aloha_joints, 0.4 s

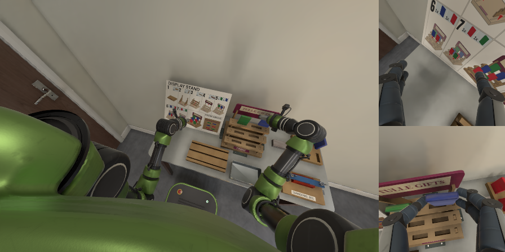R joints 17 10 123 47 -97 83, 599 -280 237, 68 -7 -73, -9 -100 2, 53, tips 0 -35 145, 12 36 147, -12 34 147. L joints -1 -14 129 16 -66 113, 500 229 111, 47 33 -82, 57 -82 0, 126, tips 0 75 145, 12 -74 147, -12 -74 147. Torso joints 617. Base. Camera 98 20 808, 49 15 -86, 30 -95 0
[-0.025, -0.241, 2.244, 0.288, -1.157, 1.979, 1.00, 0.000, 0.075, 0.145, 0.012, -0.074, 0.147, -0.012, -0.074, 0.147, 0.305, 0.169, 2.155, 0.826, -1.686, 1.448, 0.42, 0.000, -0.035, 0.145, 0.012, 0.036, 0.147, -0.012, 0.034, 0.147, 0.617, 0.000, 0.000, 0.000]

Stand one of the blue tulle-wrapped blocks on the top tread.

[-0.025, -0.241, 2.244, 0.288, -1.157, 1.979, 1.00, 0.000, 0.075, 0.145, 0.012, -0.074, 0.147, -0.012, -0.074, 0.147, 0.275, 0.153, 2.106, 0.854, -1.676, 1.376, 0.30, 0.000, -0.025, 0.143, 0.012, 0.026, 0.145, -0.012, 0.026, 0.145, 0.618, 0.000, 0.000, 0.000]
